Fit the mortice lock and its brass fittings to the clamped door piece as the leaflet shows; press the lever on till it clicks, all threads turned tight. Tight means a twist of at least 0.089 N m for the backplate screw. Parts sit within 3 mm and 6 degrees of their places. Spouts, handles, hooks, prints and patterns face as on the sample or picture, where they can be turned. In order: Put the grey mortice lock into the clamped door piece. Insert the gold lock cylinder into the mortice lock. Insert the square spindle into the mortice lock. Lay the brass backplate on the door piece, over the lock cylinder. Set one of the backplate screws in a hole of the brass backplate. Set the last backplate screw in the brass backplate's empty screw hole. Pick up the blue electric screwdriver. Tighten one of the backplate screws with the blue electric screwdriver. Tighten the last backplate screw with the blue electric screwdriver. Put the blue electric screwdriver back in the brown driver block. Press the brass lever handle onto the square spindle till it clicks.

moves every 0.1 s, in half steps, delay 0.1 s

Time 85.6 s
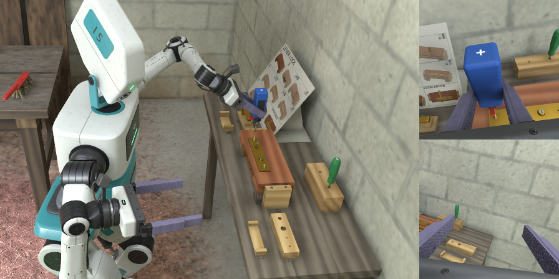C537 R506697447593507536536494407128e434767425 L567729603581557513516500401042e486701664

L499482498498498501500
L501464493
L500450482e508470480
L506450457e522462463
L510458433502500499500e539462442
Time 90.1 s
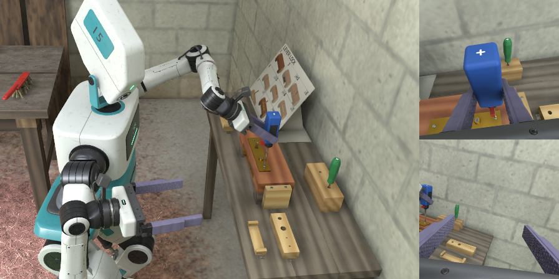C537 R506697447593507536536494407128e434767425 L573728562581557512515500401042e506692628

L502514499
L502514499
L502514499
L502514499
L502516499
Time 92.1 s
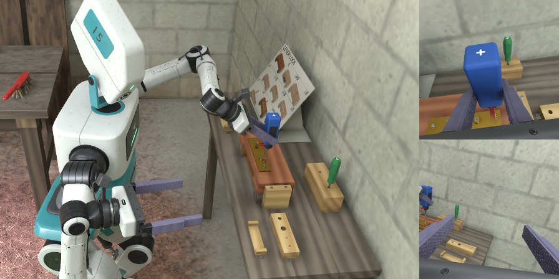C537 R506697447593507536536494407128e434767425 L573729562581557512515500401042e506693628

L502516499
hold
hold
hold
hold
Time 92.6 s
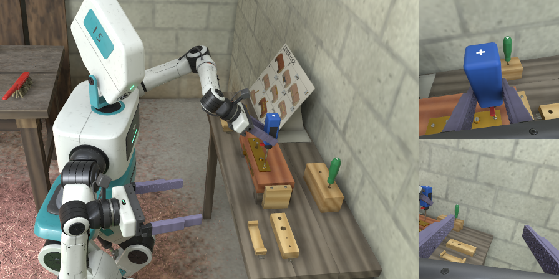C537 R506697447593507536536494407128e434767425 L573729562581557512515500401042e506693628

hold
hold
hold
hold
hold
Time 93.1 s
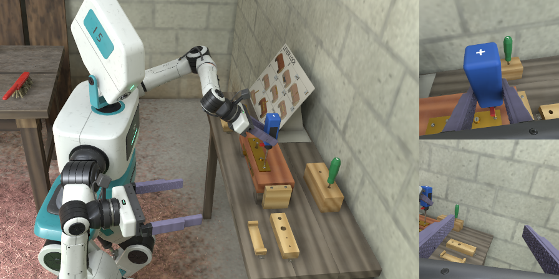C537 R506697447593507536536494407128e434767425 L573729562581557513515500401042e506693627

hold
hold
hold
hold
hold
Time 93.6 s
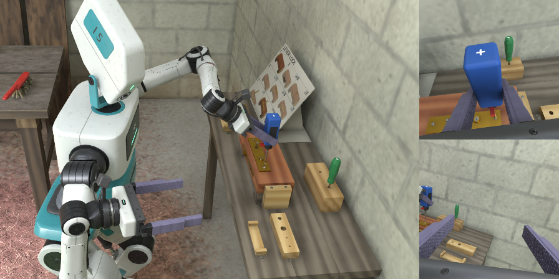C537 R506697447593507536536494407128e434767425 L573729562581557513517500401042e507693627

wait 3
L500506500498502501500
L500500500500498500500
L500492500
L501480502500498500500
L512464503
L529458504
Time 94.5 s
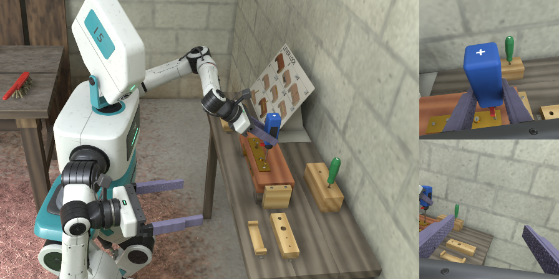C537 R506697447593507536536494407128e434767425 L573728562581557515518500402042e506692626

L558464510
L580472515e502496490
L592490516e506506486
L596502516e511518481
L599512517499502498500e513522476
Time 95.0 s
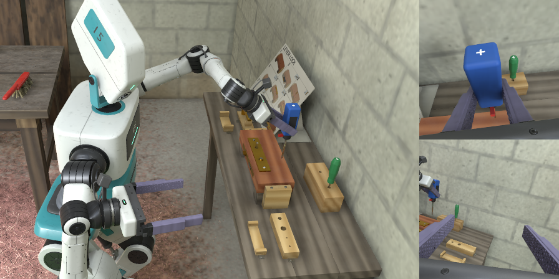C537 R506697447593507536536494407128e434767425 L590720565580558515518500402042e507691624

L596514516
L596514516
L594518515
L582530514
L565538511
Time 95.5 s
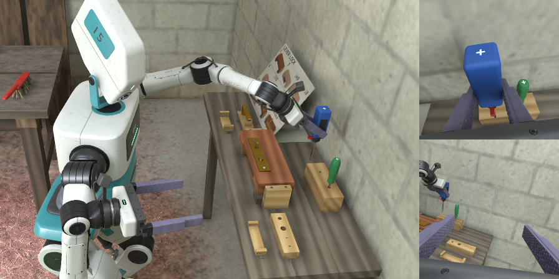C537 R506697447593507536536494407128e434767425 L617725570580558514518499402042e511698613

L540536505
L516530501
L504516498
hold
hold
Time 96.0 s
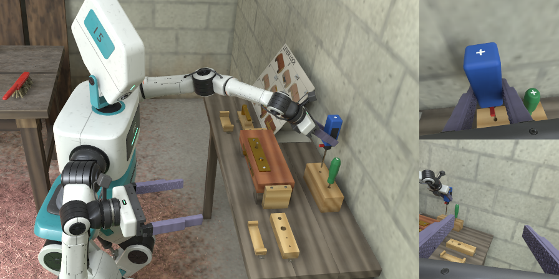C537 R506697447593507536536494407128e434767425 L627733571581557514518499402042e512704607

hold
hold
L501510502
L501522502
L501524502
L498522501
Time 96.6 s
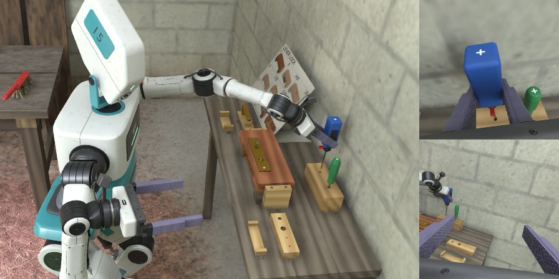C537 R506697447593507536536494407128e434767425 L627736571581558514518499402042e513705607

L498524501
L500530500
L500540500
L500550500
L500546500
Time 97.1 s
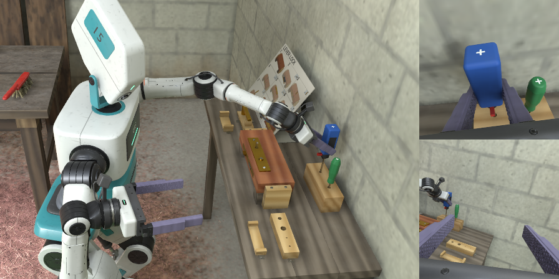C537 R506697447593507536536494407128e434767425 L627745572581557514518499402042e513709609

L497536499
L497524499
L498516501
hold
L500500500
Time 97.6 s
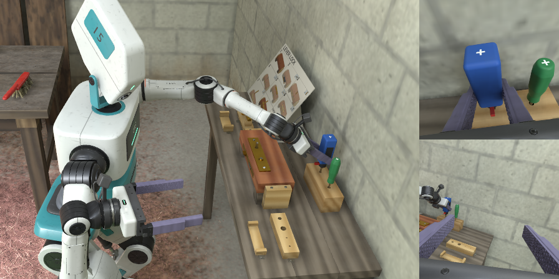C537 R506697447593507536536494407128e434767425 L627754572581557514518499402042e514714609

hold
hold
L499500498500500500524
hold
hold
hold
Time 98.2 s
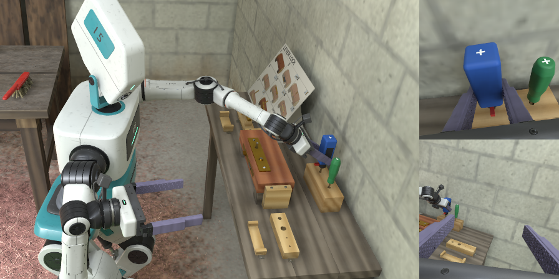C537 R506697447593507536536494407128e434767425 L627754572581557514518500402042e514714609

hold
hold
hold
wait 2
L487494500
L470488497
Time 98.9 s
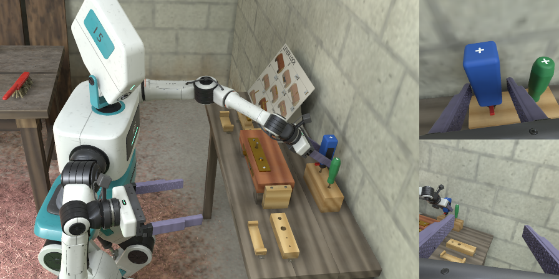C537 R506697447593507536536494407128e434767425 L627754571581557514518499402066e514714609

L449480491
L435478494500502500472
L432478515501506502500
L434484543502510504500e475474592
L443490567502514504500
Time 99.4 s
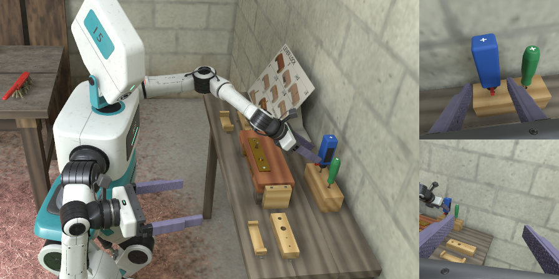C537 R506697447593507536536494407128e434767425 L613749571581557512515500401066e512709622

L452498585501518506500
L457502591501520506500
L460500592501520506500
L460498592502520504500
L459498591502520504500e422506588
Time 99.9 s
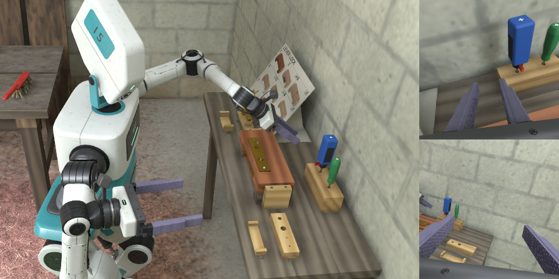C537 R506697447593507536536494407128e434767425 L599748594580560500499501400038e498708652

L457500591501520506500e418508579
L459500591501520506500e419512568
L459500591502520504500e418516559
L459502591502520504500e420516550
L458500593502520504500
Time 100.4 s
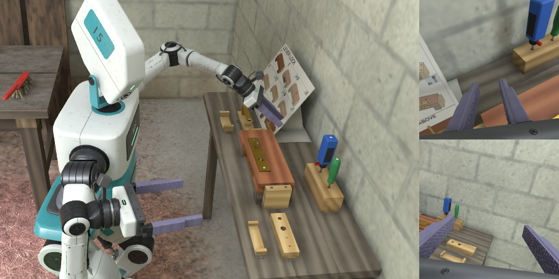C537 R506697447593507536536494407128e434767425 L588748619576563485479502402038e476711673

L458500593503520505500
L457504591503520505500
L458510589502520504500
L458518589502522504500
L460526588503522505500
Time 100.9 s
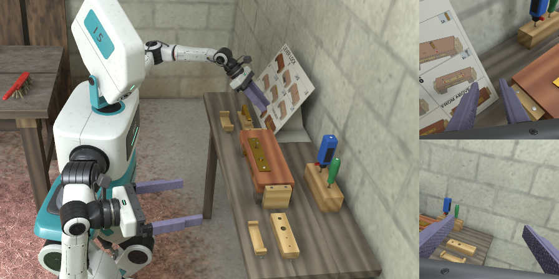C537 R506697447593507536536494407128e434767425 L576749644570566472461502408038e457716682

L461538585503520505500
L462544583502520504500
L464548582504522503500
L464550582504522503500
L463552580503520505500
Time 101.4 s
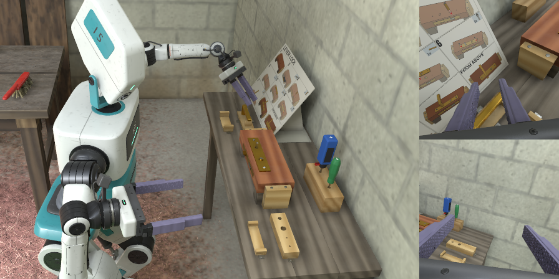C537 R506697447593507536536494407128e434767425 L565759668561569460444501417038e450719684

L463550580503520505500
L467546574502518504500
L469540566504516503500
L477530549504512503500
L486520531503508501500
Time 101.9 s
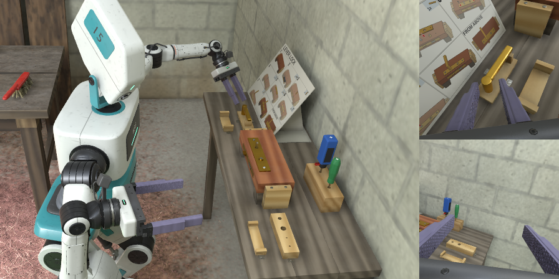C537 R506697447593507536536494407128e434767425 L555771689550571450430500429038e458720682

L494510516
hold
hold
hold
L505508493
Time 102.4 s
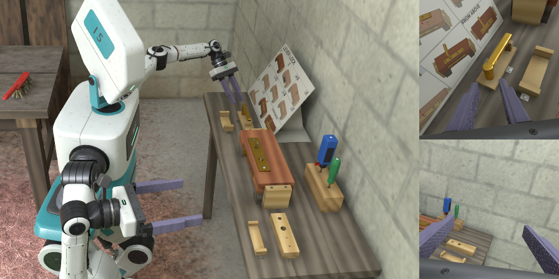C537 R506697447593507536536494407128e434767425 L553774693548572449427501432038e462721680

Re498500501 L511514486e504496498
L516520479
L521520474
L519522475
L517518481
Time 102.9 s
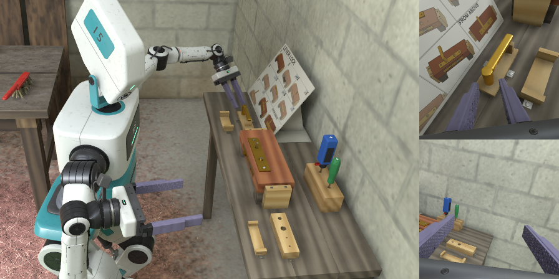C537 R506697447593507536536494407128e434767425 L557778688548572450427500432038e463721680

L515514484
L512512488
L507506492
hold
hold
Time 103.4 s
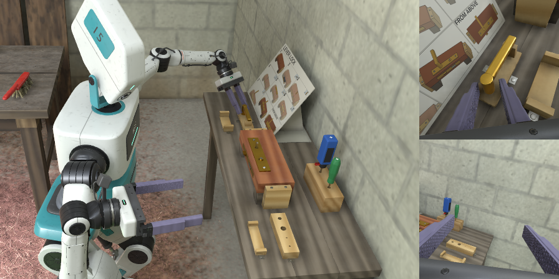C537 R506697447593507536536494407128e434767425 L560782684548572450427500431038e465722679

L500500500500500500462
hold
hold
hold
hold
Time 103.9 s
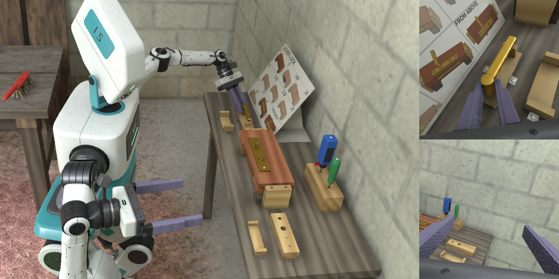C537 R506697447593507536536494407128e434767425 L560782684548572450427500431021e465722679

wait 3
L501486502
L500472500500498500500
L502460486500492500500
L504452471498484501500
L507448459498474501500
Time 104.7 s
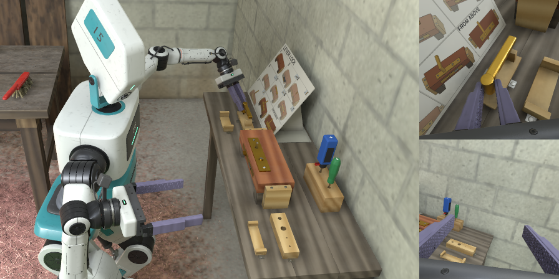C537 R506697447593507536536494407128e434767425 L561777683549572451429501430021e462720681

L508446447497468499500
L507446441497468499500
L507446441497468499500
L507446441497466499500
L507446441497466499500
